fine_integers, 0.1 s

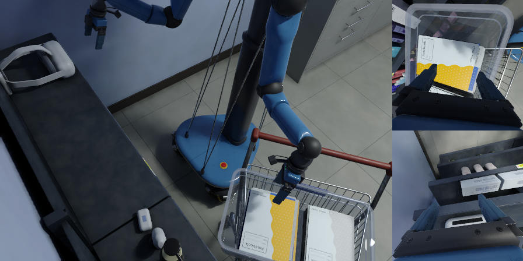R 532 -390 1088, 34 0 -94, 0 100 0, 94. L 302 584 988, 36 6 -93, -74 -58 -32, 94. Camera 897 768 2095, -37 -42 -83, -81 59 6
53236,-39006,108838,11,27898,-53,9400,30196,58351,98795,-25795,12985,-4314,9400

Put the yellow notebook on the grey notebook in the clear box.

53217,-39042,108840,11,27899,-50,9400,29479,57803,103947,-25314,12821,-4527,9400
